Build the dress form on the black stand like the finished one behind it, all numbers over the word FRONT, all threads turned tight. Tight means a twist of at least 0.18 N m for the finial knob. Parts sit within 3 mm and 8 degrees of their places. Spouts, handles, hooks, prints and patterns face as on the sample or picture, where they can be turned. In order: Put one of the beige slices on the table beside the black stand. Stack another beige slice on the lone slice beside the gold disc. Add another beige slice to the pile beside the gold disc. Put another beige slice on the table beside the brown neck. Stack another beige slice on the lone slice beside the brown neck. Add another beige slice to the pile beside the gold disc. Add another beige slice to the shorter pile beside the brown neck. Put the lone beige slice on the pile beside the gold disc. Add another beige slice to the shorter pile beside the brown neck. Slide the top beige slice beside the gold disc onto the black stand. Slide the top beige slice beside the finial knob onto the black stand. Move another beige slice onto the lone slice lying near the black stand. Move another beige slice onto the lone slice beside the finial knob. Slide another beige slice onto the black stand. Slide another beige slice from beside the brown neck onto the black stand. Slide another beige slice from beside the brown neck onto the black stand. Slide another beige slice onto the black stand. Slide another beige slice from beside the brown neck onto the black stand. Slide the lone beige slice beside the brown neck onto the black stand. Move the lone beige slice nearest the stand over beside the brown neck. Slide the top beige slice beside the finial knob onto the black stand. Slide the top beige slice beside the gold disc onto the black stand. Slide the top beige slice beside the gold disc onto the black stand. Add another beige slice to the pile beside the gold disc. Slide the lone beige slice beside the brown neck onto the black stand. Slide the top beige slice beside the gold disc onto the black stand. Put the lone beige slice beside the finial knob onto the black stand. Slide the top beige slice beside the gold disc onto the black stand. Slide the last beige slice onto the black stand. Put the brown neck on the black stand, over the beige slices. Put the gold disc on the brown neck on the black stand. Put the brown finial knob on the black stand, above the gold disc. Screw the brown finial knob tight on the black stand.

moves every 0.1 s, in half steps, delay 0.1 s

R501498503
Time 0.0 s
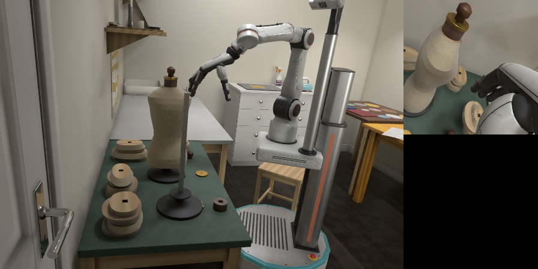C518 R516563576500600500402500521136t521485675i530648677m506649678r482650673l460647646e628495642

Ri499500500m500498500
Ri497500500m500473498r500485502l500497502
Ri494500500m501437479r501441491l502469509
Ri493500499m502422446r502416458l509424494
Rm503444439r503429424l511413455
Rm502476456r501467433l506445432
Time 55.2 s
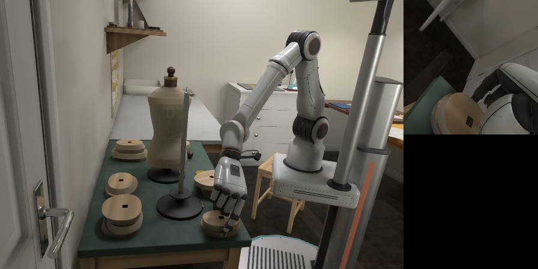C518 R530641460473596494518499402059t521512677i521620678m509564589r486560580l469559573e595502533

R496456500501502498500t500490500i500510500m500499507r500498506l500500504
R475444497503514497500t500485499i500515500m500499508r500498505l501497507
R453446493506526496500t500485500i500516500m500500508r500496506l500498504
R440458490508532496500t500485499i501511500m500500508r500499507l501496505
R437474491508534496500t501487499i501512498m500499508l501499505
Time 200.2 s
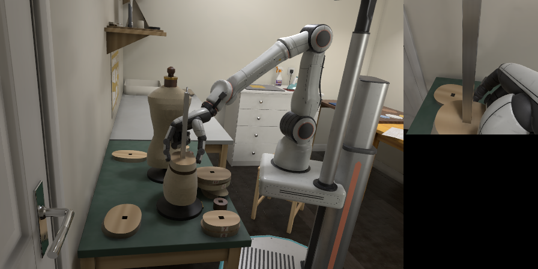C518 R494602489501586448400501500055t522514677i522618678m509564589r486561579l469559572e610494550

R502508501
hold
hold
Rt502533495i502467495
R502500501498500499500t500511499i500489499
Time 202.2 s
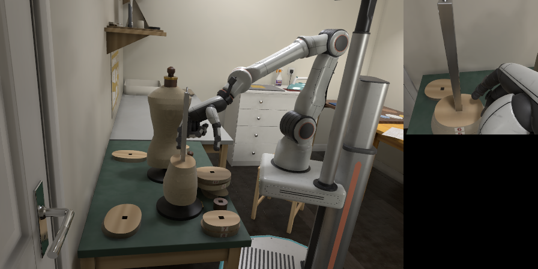C518 R507592496498585447404512523076t521500677i521633678m509562605r486556592l469555583e632497557

R548498497506524489500l501500501
R550504493508526490500
R550510487508530490500
R543522477508532490500
R535534468508534490500
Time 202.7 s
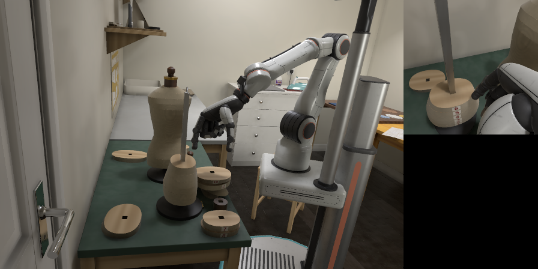C518 R519592495493588453414519547076t521500677i521633678m509562605r486557594l470555585e637500568

R526544459510534491500
R517550453510534495500
R513554449510536497500
R509556446509536499500
R505558446509534499500
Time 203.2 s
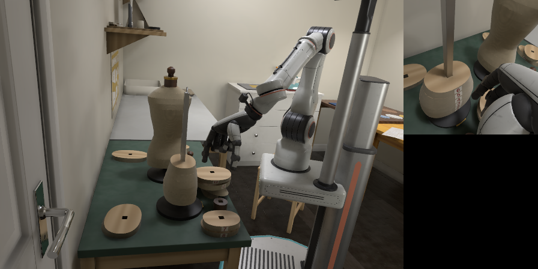C518 R525604485482592465436516575076t521500677i521633678m509562605r486557594l470555585e617495559

R499560444510534502500
R496562443509534503500
R500562442509534505500
R515558442509532510500
R530552443508530514500
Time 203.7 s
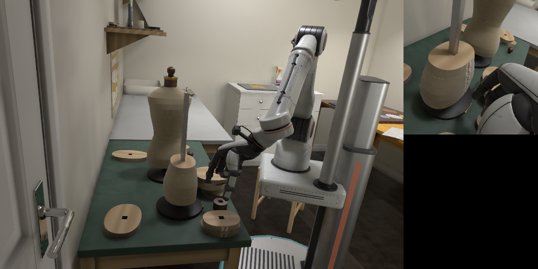C518 R524620470470594482464506593076t521500677i521633678m509562605r486557594l470555585e598498527

R535548453504522512500
R528544470503514510500
R518534485
R508524496
R502510501
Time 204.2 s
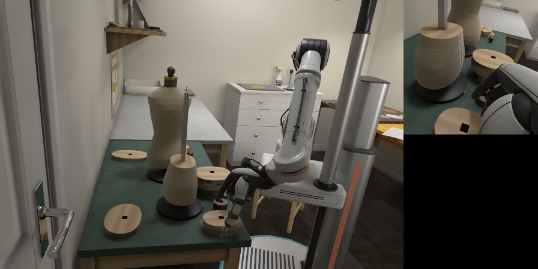C518 R530633460458591495482497598076t521500677i521633678m509562605r486557594l470555585e594509505

R499502502498500499500
hold
hold
hold
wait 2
R499498502
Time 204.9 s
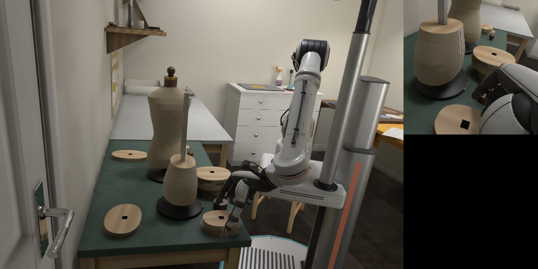C518 R530634460458591494482498598076t521500677i521633678m509562605r486557594l470555585e593509504

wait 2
R499502502
R499512502t500505500i500495500
R497522501500498500500t500511500i500489500
R497526501t500511500i500489500
R499524502t500511500i500489500
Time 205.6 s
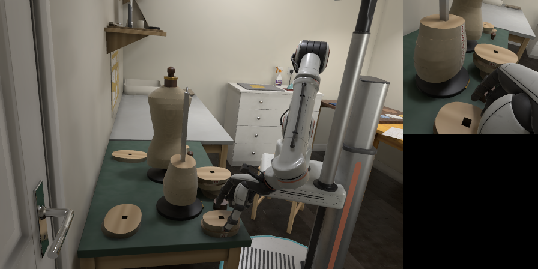C518 R530637460458591494481498598065t521507677i521625678m509562605r486557594l470555585e593510503

R501516503t500510500i500489500
R501508503t500510500i500501500
R501504503t500511500i501487500m500500498r500500498l500500498
Rt501527497i502471497m500499495r500500496l500500496
Rt502538494i504456492r500500496l501500496
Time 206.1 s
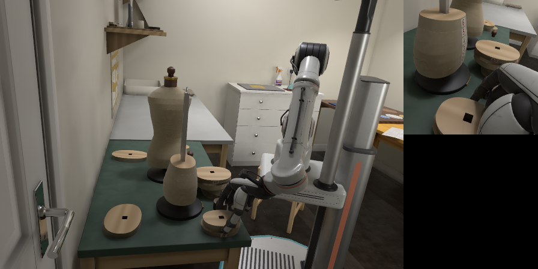C518 R530641460458591494481498598055t522515677i521620678m509562604r486557593l470555584e592511501

R500500500m500500495r500500496l501501496
Rt502541492i504456491m500500495r500500496l501501496
R500496500t502542492r500500496
R499482502m500500496r500501496l500501497
R495460502501498498500m500500496r500501496l500501497
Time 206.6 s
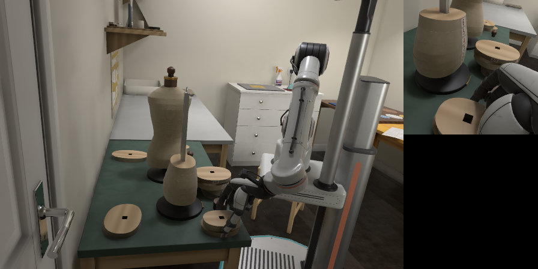C518 R530641460458591494481498598053t522515677i521618678m509561597r486557587l470556578e592511501

R475430504500490494500
R456408503499482487500m500501496r499501496l500501497
R452398508497474484500
R462400509497470486500
R476396512496466492500m500502498r500502499l500501499
